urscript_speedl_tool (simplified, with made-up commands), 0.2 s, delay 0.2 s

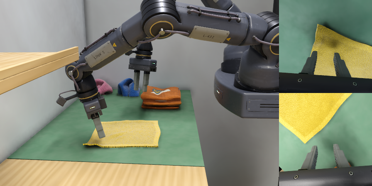R -2 282 1175, -11 99 -13, -75 0 66, 35. L -137 367 919, 24 97 6, -24 0 97, 36. Base. Camera 1192, 0 25 97, 100 2 0

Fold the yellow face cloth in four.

right: speedl(in_tool([0.000, -0.033, 0.011, 0.08, -0.05, -0.25]), a=5)
right: rq_move(175)
left: speedl(in_tool([-0.022, -0.001, -0.065, 0.06, 0.21, 0.33]), a=5)
left: rq_move(164)
set_base([0.000, 0.000, 0.00])
